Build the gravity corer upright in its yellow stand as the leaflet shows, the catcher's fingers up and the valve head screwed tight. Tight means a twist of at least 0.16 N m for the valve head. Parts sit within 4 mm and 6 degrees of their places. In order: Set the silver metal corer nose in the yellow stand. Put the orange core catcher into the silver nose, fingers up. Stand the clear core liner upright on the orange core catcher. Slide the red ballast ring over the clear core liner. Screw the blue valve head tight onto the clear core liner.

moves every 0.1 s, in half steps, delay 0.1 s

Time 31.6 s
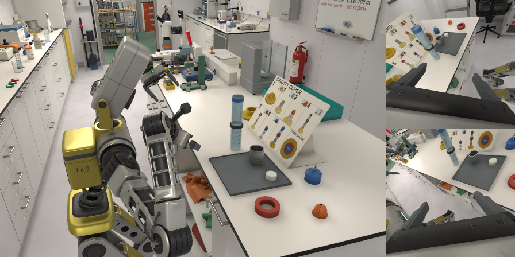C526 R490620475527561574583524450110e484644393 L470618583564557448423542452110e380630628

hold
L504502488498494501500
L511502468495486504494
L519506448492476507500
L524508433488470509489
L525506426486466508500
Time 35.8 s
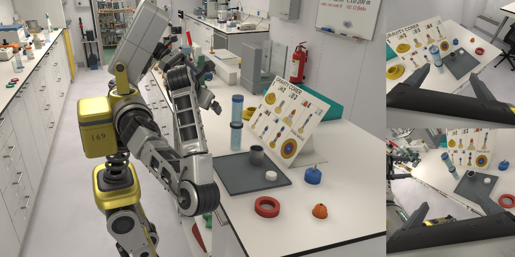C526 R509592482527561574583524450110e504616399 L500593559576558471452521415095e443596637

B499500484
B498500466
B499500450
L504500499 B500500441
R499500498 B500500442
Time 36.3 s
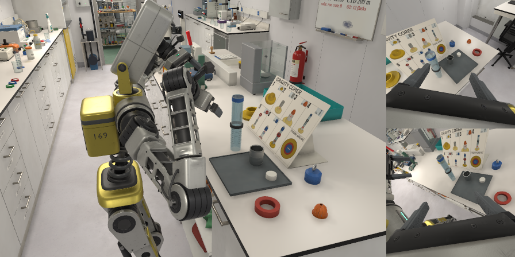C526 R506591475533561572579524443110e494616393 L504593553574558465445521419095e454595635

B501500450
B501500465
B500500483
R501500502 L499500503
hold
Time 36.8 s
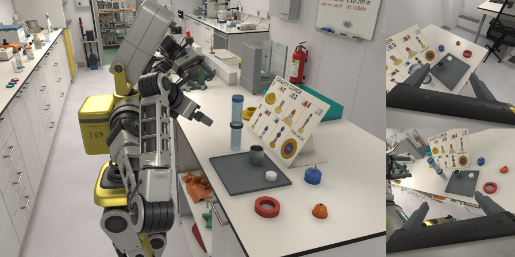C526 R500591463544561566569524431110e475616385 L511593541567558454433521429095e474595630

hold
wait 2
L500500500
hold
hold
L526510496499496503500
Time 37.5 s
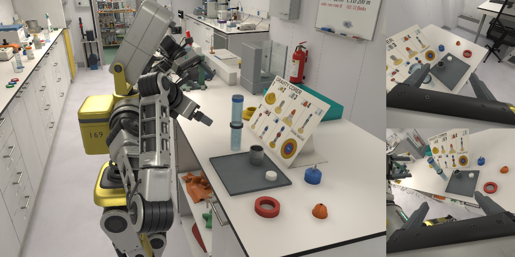C526 R500591464544561566569524432110e475616385 L510593541567558454433521429095e474595630

L555524492497490503500
L574548487495486504500
L577568483493484505500
L570582482494482507500
L560592484494480507500
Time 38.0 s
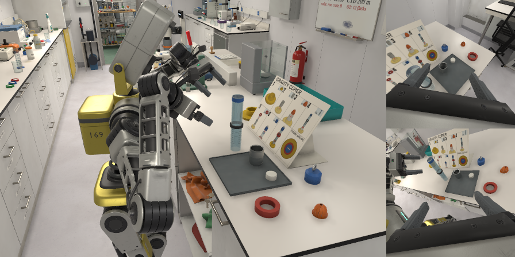C526 R500591464544561566569524432110e475616385 L526604539570559459440516421095e482603626

L548600486493480505500
L540604487493480505500
L541602489494480507500e517552483
L548600486494480507500e519548478
L556596485494480507500
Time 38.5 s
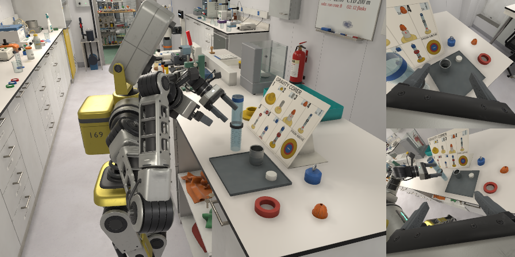C526 R500591464544561566569524432110e475616385 L539631535573561469455508411095e487617620

L561592485494480507500
L557584487494482507500
L551574489495484504500
L540554491495488504500
L526536494497492503500
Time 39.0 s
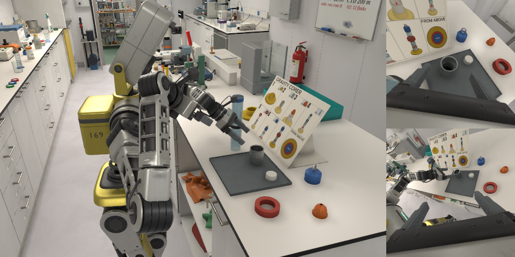C526 R500591464544561566569524431110e475616385 L554653532574564478470501405095e492629612

L512518498
L504506499500498500500
hold
hold
hold
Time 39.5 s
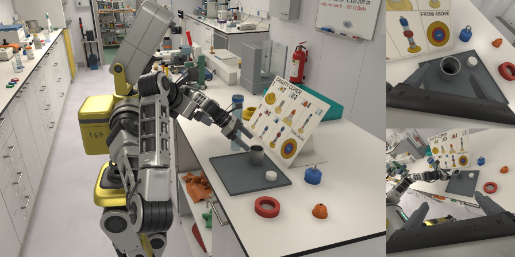C526 R500591464544561566569524432110e475616385 L556656532574564479473500404095e493630611

L516516496
L531534490
L536542488
L532536490
L526530494
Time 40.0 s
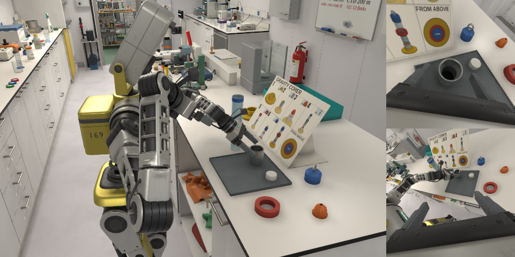C526 R500591464544561566569524432110e475616385 L563664530574564479473500404095e494633607

L518524495e503504492
L509514496
hold
L500500500
hold
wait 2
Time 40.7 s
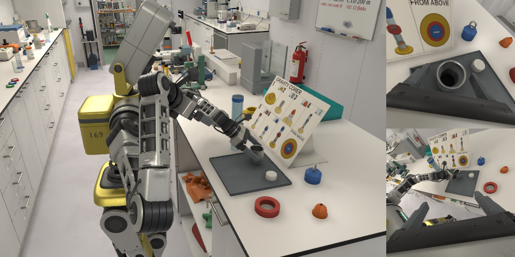C526 R500591464544561566569524432110e475616385 L566667529574564479473500404095e495634606

L500500500500500500460
L500500500500500500460
L500500500500500500460
L500500500500500500460
L500500500500500500490
L500500500500500500490
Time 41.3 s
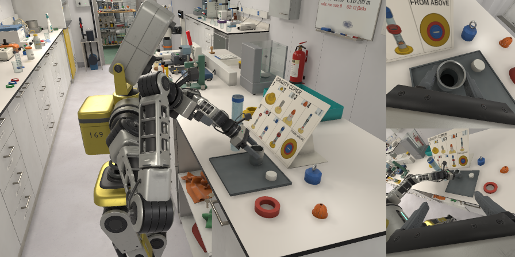C526 R500591464544561566569524432110e475616385 L566667529574564479473500404058e495634606

L500484500500500500490
L500454500
L496418500
L485394501
L478386504499498498500e514446508
L475384503e515442505
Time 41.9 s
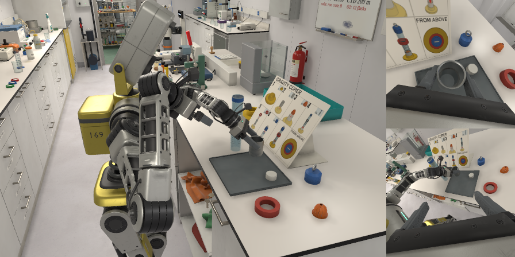C526 R500591464544561566569524432110e475616385 L564650529573565479473500404058e497625607

L474386504e513442501
L472386504499498498500e513442499
L473386508
L475388512500496500500
L478390526500494500500
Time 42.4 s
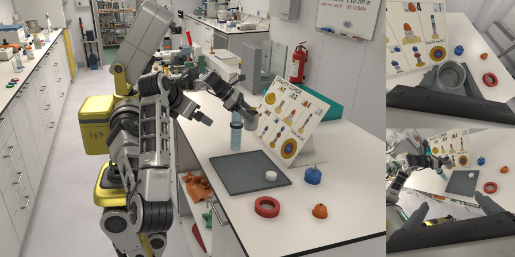C526 R500591464544561566569524432110e475616385 L556621531574564480474500403058e500610607

L482396543499492498500
L491406566499488498500
L500422585499484498500
L508442600500482500500
L513462608500480500500
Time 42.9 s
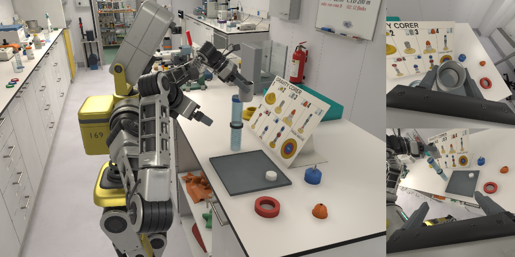C526 R500591464544561566569524432110e475616385 L553597547576564488484500401058e495599614

L519478613499480498500
L522490614499480498500
L524496613500480500500
L524498613502480499500
L522498614502480499500e455502534
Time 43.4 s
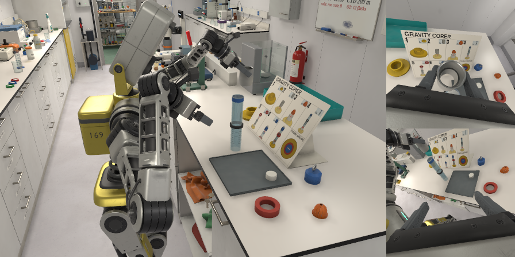C526 R500591464544561566569524432110e475616385 L558594574576564500501499400058e485601623

L522498614500480500500
L524500613500480500500
L525510610500480500500
L526522608499482498500
L526536601501482497500
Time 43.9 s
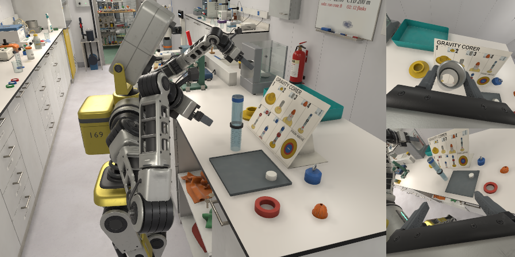C526 R501591464544561566569524432110e475616385 L565596607575565516521500402058e474603630

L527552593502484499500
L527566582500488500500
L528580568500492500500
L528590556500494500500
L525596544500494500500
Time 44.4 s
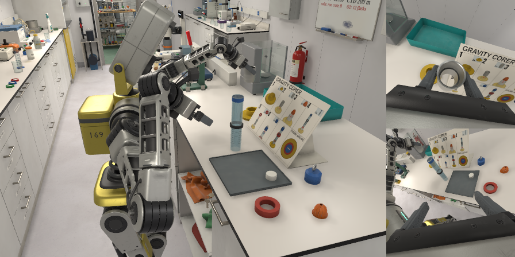C526 R500591464544561566569524432110e475616385 L572613630572565524532500405058e469610633

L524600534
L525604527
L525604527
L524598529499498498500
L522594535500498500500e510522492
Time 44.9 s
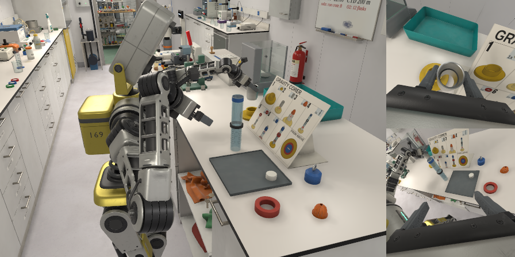C526 R500591464544561566569524432110e475616385 L579640640572564526534500406048e469618632

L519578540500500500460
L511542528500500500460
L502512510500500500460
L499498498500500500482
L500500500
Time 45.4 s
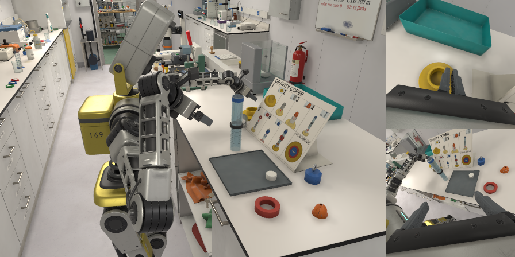C526 R500591464544561566569524432110e475616385 L582652647572564526534500406000e470620631

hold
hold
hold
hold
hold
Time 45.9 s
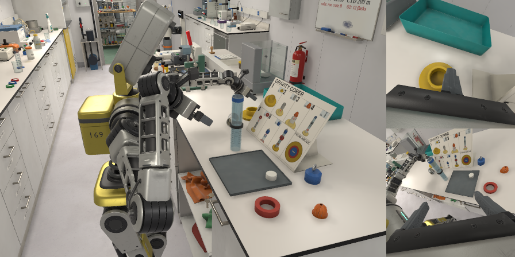C526 R500591464544561566569524432110e475616385 L582652647572564526535500406000e470620631

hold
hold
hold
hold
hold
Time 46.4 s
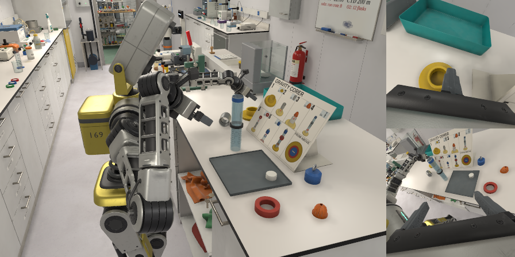C526 R500591464544561566569524432110e475616385 L582652647572564526535500406000e470620631

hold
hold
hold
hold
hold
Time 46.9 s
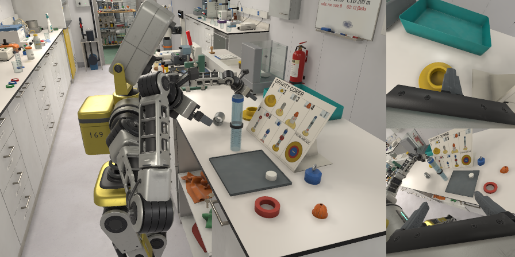C526 R500591464544561566569524432110e475616385 L582652647572564526535500406000e470620631

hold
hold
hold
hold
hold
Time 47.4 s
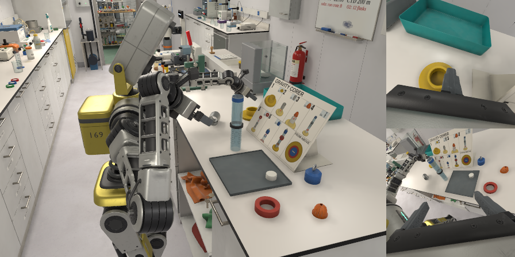C526 R500591464544561566569524432110e475616385 L582652647572564526535500406000e470620631

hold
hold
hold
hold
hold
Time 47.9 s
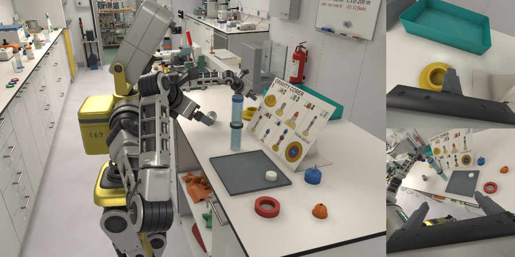C526 R500591464544561566569524432110e475616385 L582652647572564526535500406000e470620631

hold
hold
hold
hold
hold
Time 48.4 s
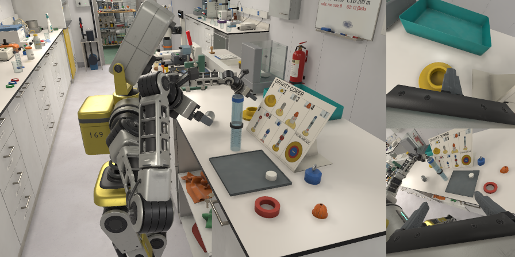C526 R500591464544561566569524432110e475616385 L582652647572564526535500406000e470620631

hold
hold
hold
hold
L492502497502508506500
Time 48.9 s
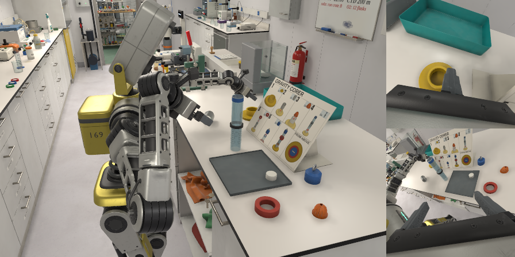C526 R500591464544561566569524432110e475616385 L582652647572564526535500406000e470620631

L482502492502518512500
L473504491502524516500
L469504491503528518500
L465506488505532519500
L463506488506532521500
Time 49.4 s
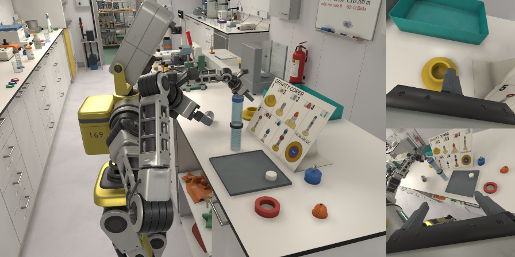C526 R500591464544561566569524432110e475616385 L576653645567572515516505401000e466618633

L465506488504532522500
L466506489504532522500
L464506490504532522500
L464504490504532522500
L464504490504530522500
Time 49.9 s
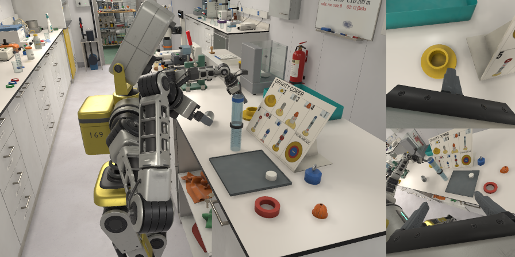C526 R500591464544561566569524432110e475616385 L566655641554584500485510402000e466616634

L464506490503530520500
L462506491505532519500
L462504491506532521514
L462504491506532521507
L462504491508532521506
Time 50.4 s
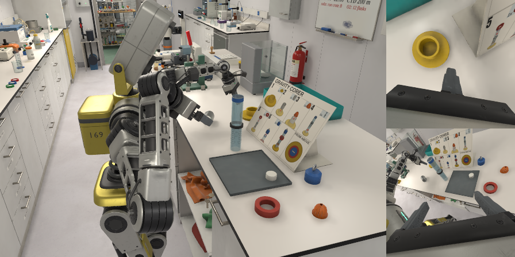C526 R500591464544561566569524432110e475616385 L556656639535593491455508411014e467614633

L461504493512530519500
L463504493513530517507
L464504495513532517500
L462504495515532516508
L463504497516532513500
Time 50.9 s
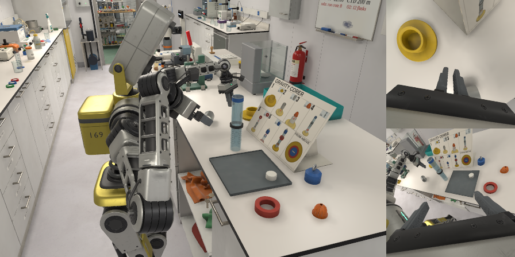C526 R500591464544561566569524432110e475616385 L546657637517598493430507429022e466613634

L464502496515532511510
L466502496517532511500
L466504496519532510511
L467504498520532507500
L467502498520530507512
